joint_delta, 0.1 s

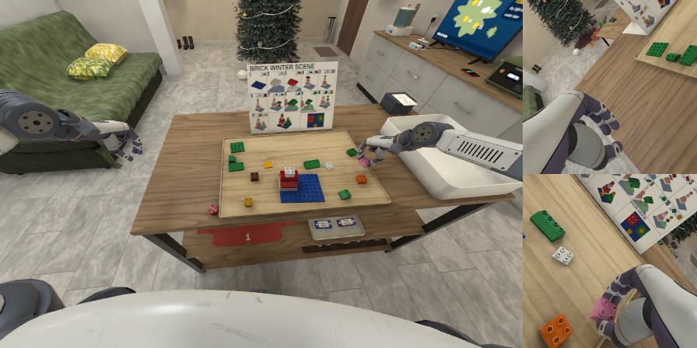R joints 93 59 -113 80 108 -35 -20, 632 -363 861, 0 -1 -100, 85 52 0, 25, tips 15 26 124, 22 66 125, 6 67 125, -10 41 58, -21 40 53. L joints 62 95 -59 116 84 -56 15, 469 429 991, 0 0 -100, -99 17 0, 16, tips 15 -31 124, 24 -62 126, 6 -62 125, -10 -40 66, -22 -39 60. Torso joints 660. Base. Head 5 51. Camera 126 7 1365, 62 6 -78, 9 -100 0

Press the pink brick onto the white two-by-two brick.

R538511503517493464518485t505540482i498479493m500481491r499501499l500500500 L499501498501499503500499t500500500i500500500m500499501r500500500l500499500 T502 B500500500
